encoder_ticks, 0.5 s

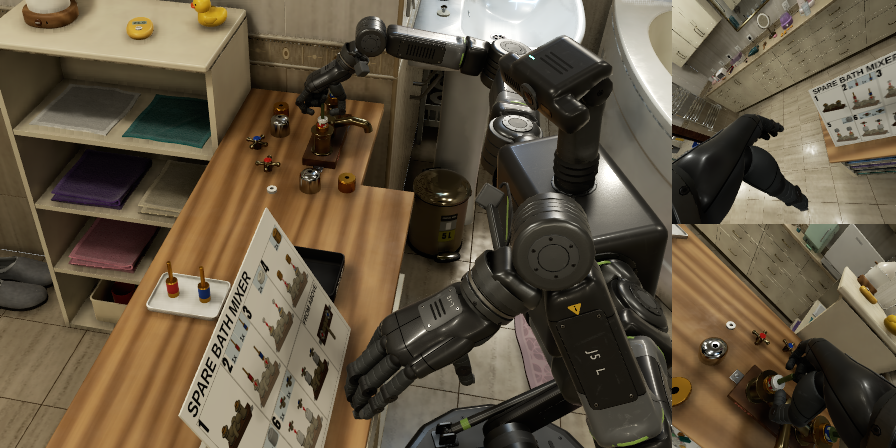R joints 101 111 -84 100 91 -62 -1, 344 -621 915, 0 0 -100, 98 -18 0, 20, tips 17 22 106, 17 71 107, 6 43 74, -10 41 66, -22 39 60. L joints 130 65 -60 93 89 -115 27, 406 393 1215, 0 0 -100, -100 0 0, 96, tips 15 12 123, 21 -106 124, 4 -106 125, -13 -107 122, -28 -104 102. Torso joints 194. Base. Camera 579 870 1838, -14 -76 -64, -99 16 2
3203,3315,1093,3180,3087,1340,2032,20,17,22,106,17,71,107,6,43,74,-10,41,66,-22,39,60,3523,2792,1370,3106,3058,737,2352,96,15,12,123,21,-106,124,4,-106,125,-13,-107,122,-28,-104,102,194,0,0,2048

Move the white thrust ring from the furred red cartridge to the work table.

3200,3315,1086,3181,3086,1350,2034,17,16,24,106,17,70,107,6,44,73,-10,41,66,-21,39,59,3523,2792,1370,3106,3058,737,2352,96,15,12,123,21,-106,124,4,-106,125,-13,-107,122,-28,-104,102,194,0,0,2048
